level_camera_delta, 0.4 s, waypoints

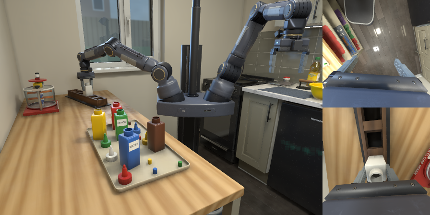R -545 292 1429, 0 100 0, -68 0 -73, 52. L 513 90 815, 0 100 0, 100 0 0, 110. Base. Camera 395, 0 29 96, 100 0 0

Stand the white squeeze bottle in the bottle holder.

R500501500500500500514 L500500500500500500500 B500500500
